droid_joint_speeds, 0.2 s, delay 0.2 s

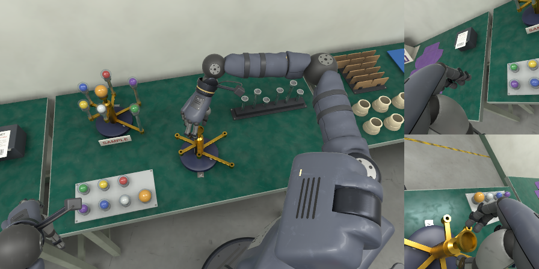R joints 98 42 -96 92 128 -69 -61, 502 -114 184, 0 0 -100, -24 97 0, 45, tips 15 17 124, 24 76 125, 6 76 125, -10 40 66, -21 39 59. L joints 61 73 -25 115 76 -97 31, 473 382 311, 0 0 -100, -100 0 0, 96, tips 15 12 123, 21 -106 124, 4 -106 125, -13 -107 122, -28 -104 102. Torso joints 648. Base. Camera 98 242 1008, 39 -36 -85, -67 -74 1

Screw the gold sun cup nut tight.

[-0.02, -0.23, 0.00, -0.31, 0.11, -0.47, -0.66, 0.56, 0.000, 0.014, 0.001, 0.000, -0.010, 0.000, 0.000, -0.007, 0.000, 0.000, 0.000, 0.000, 0.000, 0.000, 0.000, 0.01, -0.01, 0.00, 0.00, 0.00, -0.01, 0.01, 0.00, 0.000, 0.000, 0.000, 0.000, 0.000, 0.000, 0.000, 0.000, 0.000, 0.000, 0.000, 0.000, 0.000, 0.000, 0.000, 0.000, 0.000, 0.000, 0.00]
